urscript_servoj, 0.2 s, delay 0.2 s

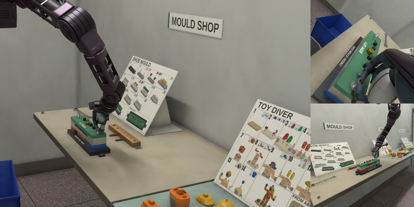R joints 22 73 -80 78 -29 39 53, 272 -357 84, 1 5 -100, 25 97 5, 3, tips 15 27 90, 16 49 92, 5 38 54, -8 35 49, -18 34 44. Torso joints 854. Base. Camera -592 -1534 594, 67 69 -27, 72 -69 4
servoj([0.3924, 1.2807, -1.3931, 1.3545, -0.5091, 0.6842, 0.9194])
rq_move(245)
set_thumb([0.015, 0.027, 0.090])
set_index([0.016, 0.049, 0.092])
set_middle([0.005, 0.038, 0.054])
set_ring([-0.008, 0.035, 0.049])
set_little([-0.018, 0.034, 0.044])
set_torso([0.854])
set_base([0.000, 0.000, 0.0000])

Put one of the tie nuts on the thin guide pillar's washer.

servoj([0.2828, 1.2917, -1.3316, 1.3924, -0.3306, 0.5409, 0.8974])
rq_move(253)
set_thumb([0.015, 0.031, 0.089])
set_index([0.016, 0.045, 0.090])
set_ring([-0.008, 0.035, 0.048])
